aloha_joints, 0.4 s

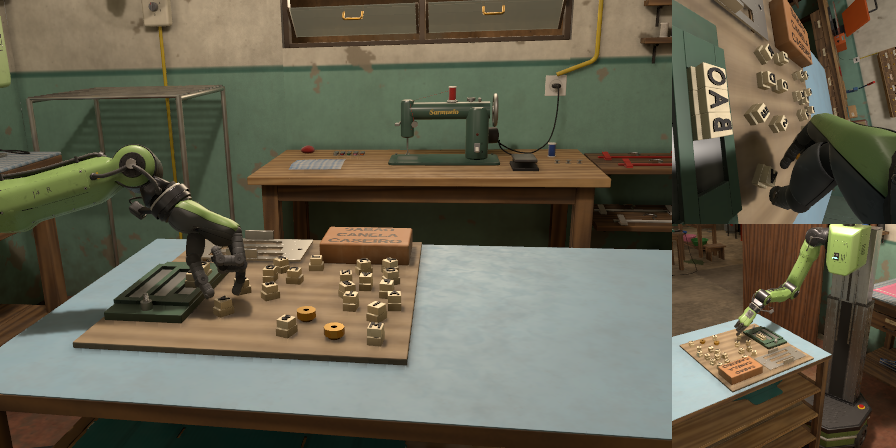R joints 4 21 100 -62 -21, 518 -350 51, 10 -55 -83, 96 26 -6, 14, tips 15 27 124, 15 68 125, 7 43 74, -10 41 66. Torso joints 783. Base. Camera 576 -1283 407, 12 95 -27, 99 -13 -3
[0.063, 0.362, 1.746, -1.088, -0.371, 0.15, 0.015, 0.027, 0.124, 0.015, 0.068, 0.125, 0.007, 0.043, 0.074, -0.010, 0.041, 0.066, 0.783, 0.000, 0.000, 0.000]

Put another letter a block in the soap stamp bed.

[0.170, 0.375, 1.681, -1.316, 0.205, 0.14, 0.015, 0.027, 0.124, 0.015, 0.067, 0.125, 0.007, 0.043, 0.074, -0.010, 0.041, 0.065, 0.783, 0.000, 0.000, 0.000]
